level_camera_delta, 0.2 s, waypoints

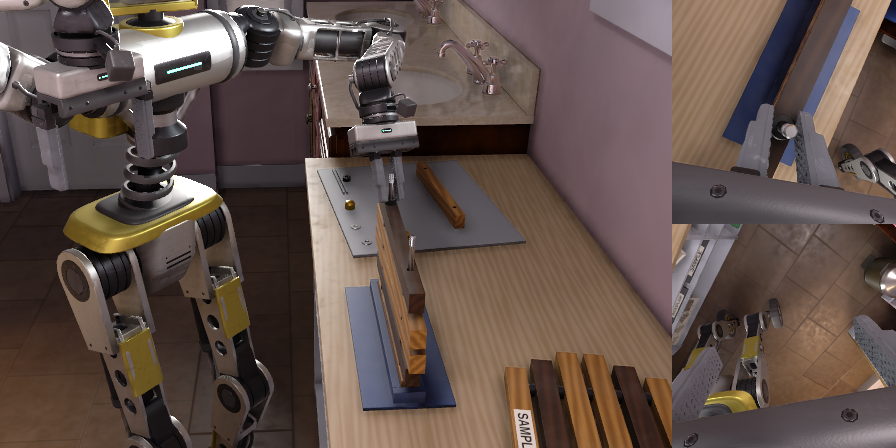R -267 341 820, 0 100 0, -62 0 -78, 110. L 98 549 1187, 15 87 -47, -96 0 -30, 19. Base. Camera 778, 0 46 89, 100 -1 0

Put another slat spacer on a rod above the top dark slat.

R500500500 L500501500500500500515 B500500500
